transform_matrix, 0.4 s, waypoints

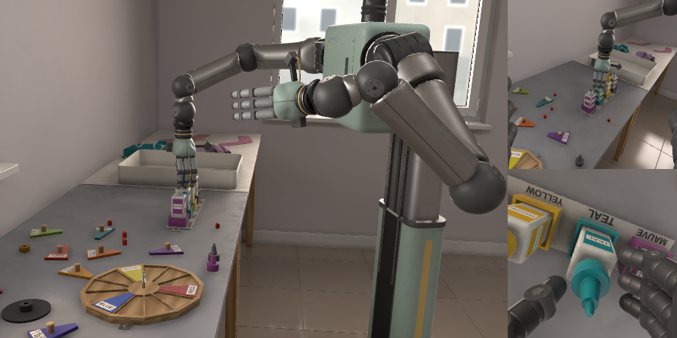R 522 -379 133, 0 -1 -100, -20 98 -1, 43, tips 0 -31 145, 23 31 147, 0 30 147, -23 31 147. L 378 225 462, 33 -93 -16, -94 -34 4, 126, tips 0 76 145, 23 -74 147, 0 -74 147, -23 -74 147. Base. Camera 630 1355 585, -19 -95 -23, -98 19 4
right matrix: -0.980 -0.197 -0.002 0.522 -0.197 0.980 -0.006 -0.379 0.003 -0.006 -1.000 0.133; gripper: 0.043; thumb: 0.000 -0.031 0.145; index: 0.023 0.031 0.147; middle: 0.000 0.030 0.147; ring: -0.023 0.031 0.147
left matrix: 0.091 -0.940 0.328 0.378 -0.140 -0.339 -0.931 0.225 0.986 0.039 -0.162 0.462; gripper: 0.126; thumb: 0.000 0.076 0.145; index: 0.023 -0.074 0.147; middle: 0.000 -0.074 0.147; ring: -0.023 -0.074 0.147
base: 0.000 0.000 0.000

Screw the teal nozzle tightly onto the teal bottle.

right matrix: -0.521 -0.854 0.002 0.521 -0.854 0.521 -0.004 -0.379 0.003 -0.004 -1.000 0.133; index: 0.023 0.030 0.147
left matrix: 0.090 -0.940 0.328 0.379 -0.140 -0.338 -0.931 0.225 0.986 0.038 -0.162 0.462
